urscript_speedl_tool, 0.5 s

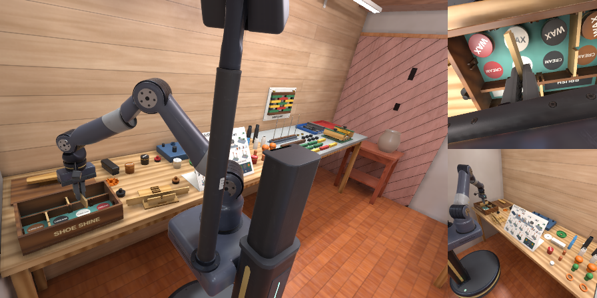R -475 564 719, 0 100 0, -65 0 -76, 5. Base. Camera 688, 5 39 92, 99 -12 0

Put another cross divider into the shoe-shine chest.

speedl(in_tool([-0.007, 0.053, 0.003, 0.00, -0.01, 0.20]), a=5)
rq_move(255)
set_base([0.000, 0.000, 0.000])
